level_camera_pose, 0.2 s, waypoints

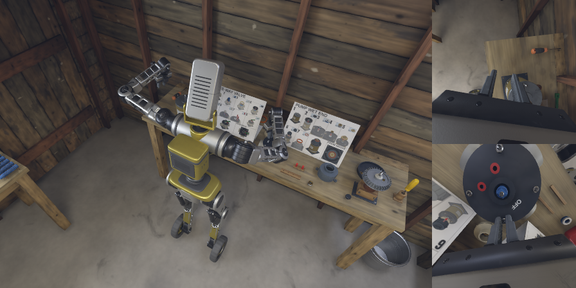R 388 1239 1187, 0 100 0, -90 0 -44, 9. L -340 1039 1450, -25 93 28, 75 0 66, 32. Base. Camera 1352, 2 75 67, 100 -2 0
R597810547500600500410500456009 L415760613475593528575500566032 B500500500

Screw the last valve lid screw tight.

R597810547499600500410499456000 L415760612
